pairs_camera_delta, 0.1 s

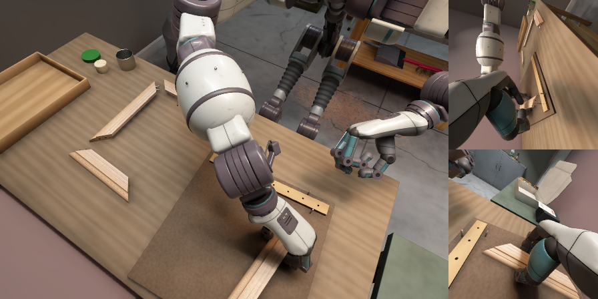R 131 213 599, -2 58 81, 75 55 -37, 41, tips 21 24 153, 30 85 155, 5 86 155. L 295 61 601, -26 94 20, 96 26 1, 3, tips 24 -41 133, 27 -75 135, 9 -55 92. Base. Camera 640, 3 -56 -83

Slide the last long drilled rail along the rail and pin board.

R: position x=-23 y=-4 z=+4 rotation rx=-0.6 ry=+6.5 rz=+8.8 grip=-15 thumb thumb_x=+1 thumb_y=+14 thumb_z=-3 index index_x=+0 index_y=-9 index_z=-2 middle middle_x=+0 middle_y=-6 middle_z=-2 | L: position x=+0 y=+0 z=+0 rotation rx=+0.0 ry=+0.0 rz=-0.1 grip=+1 thumb thumb_x=+0 thumb_y=+1 thumb_z=+0 index index_x=+0 index_y=+0 index_z=+0 middle middle_x=+0 middle_y=+0 middle_z=+0 | base forward=+0 left=+0 turn_left=+0.0
